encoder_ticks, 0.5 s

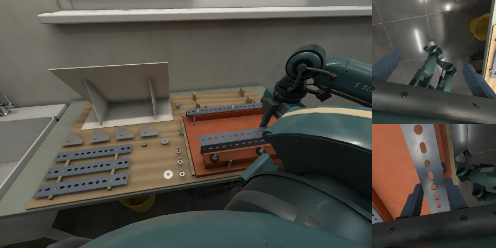R joints 91 126 -80 137 -83 97 131, 180 -454 156, 0 0 -100, -87 49 0, 40. L joints 166 85 -130 125 -64 116 -98, 279 365 289, 1 0 -100, 62 -78 1, 110. Torso joints 417. Base. Head -39 43. Camera 94 -53 480, 57 -46 -68, -63 -78 0
3078,3479,1137,3605,1104,3156,3537,40,3937,3020,571,3469,1321,3363,933,110,417,0,0,2048,1605,2537

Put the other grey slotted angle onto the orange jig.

3066,3523,1079,3637,1070,3103,3522,30,3937,3022,571,3470,1321,3364,933,110,417,0,0,2048,1604,2537
